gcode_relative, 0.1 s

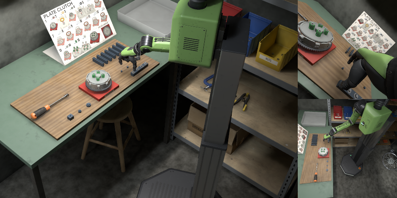R 401 -327 934, 2 -9 -100, 95 -31 5, 46, tips 15 6 125, 15 90 126, 6 44 74, -10 40 66. Base. Camera -66 1321 2317, 15 -71 -69, -97 -24 4

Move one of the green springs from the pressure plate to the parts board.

G91 G1 X15.3 Y12.6 Z6.7 A-0.5 B0.4 C1.8 S31.0
M100 (thumb) 0.0 3.4 0.0
M100 (index) 0.1 -3.3 0.2
